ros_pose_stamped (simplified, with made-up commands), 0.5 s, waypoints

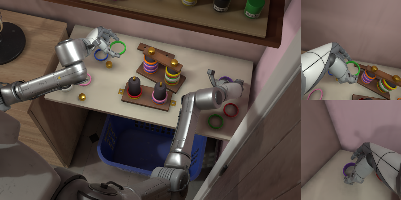R 809 -367 38, 62 32 -72, 43 -90 -3, 45, tips 12 9 134, 16 93 136, 7 47 80, -11 43 71. L 666 49 192, 38 -58 -72, -83 -56 2, 37, tips 12 -12 134, 16 -84 136, 7 -47 76, -11 -44 68. Base. Camera 13 -385 1287, 41 18 -89, 44 -90 2
right_pose: {position: {x: 0.8087, y: -0.3666, z: 0.0375}, orientation: {x: -0.905, y: -0.199, z: -0.364, w: 0.096}}
right_gripper: {position: 0.0453}
right_thumb: {thumb_x: 0.0117, thumb_y: 0.0087, thumb_z: 0.1341}
right_index: {index_x: 0.0162, index_y: 0.0932, index_z: 0.1356}
right_middle: {middle_x: 0.0068, middle_y: 0.0473, middle_z: 0.0798}
right_ring: {ring_x: -0.0108, ring_y: 0.0435, ring_z: 0.0710}
left_pose: {position: {x: 0.6656, y: 0.0493, z: 0.1918}, orientation: {x: 0.822, y: -0.431, z: 0.325, w: 0.183}}
left_gripper: {position: 0.0371}
left_thumb: {thumb_x: 0.0123, thumb_y: -0.0121, thumb_z: 0.1339}
left_index: {index_x: 0.0159, index_y: -0.0840, index_z: 0.1357}
left_middle: {middle_x: 0.0066, middle_y: -0.0468, middle_z: 0.0760}
left_ring: {ring_x: -0.0107, ring_y: -0.0435, ring_z: 0.0680}
base: {forward: 0.0000, left: 0.0000, turn_left: 0.000}

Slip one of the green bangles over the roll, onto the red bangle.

right_pose: {position: {x: 0.8087, y: -0.3670, z: 0.0367}, orientation: {x: -0.905, y: -0.199, z: -0.363, w: 0.096}}
right_thumb: {thumb_x: 0.0117, thumb_y: 0.0084, thumb_z: 0.1341}
right_index: {index_x: 0.0162, index_y: 0.0925, index_z: 0.1356}
right_middle: {middle_x: 0.0068, middle_y: 0.0473, middle_z: 0.0795}
right_ring: {ring_x: -0.0108, ring_y: 0.0435, ring_z: 0.0705}
left_pose: {position: {x: 0.6050, y: -0.0506, z: 0.1696}, orientation: {x: 0.740, y: -0.559, z: 0.290, w: 0.237}}
left_gripper: {position: 0.0334}
left_thumb: {thumb_x: 0.0122, thumb_y: -0.0148, thumb_z: 0.1338}
left_index: {index_x: 0.0161, index_y: -0.0815, index_z: 0.1356}
left_middle: {middle_x: 0.0066, middle_y: -0.0467, middle_z: 0.0763}
left_ring: {ring_x: -0.0108, ring_y: -0.0435, ring_z: 0.0684}
base: {forward: 0.0000, left: 0.0001, turn_left: 0.000}
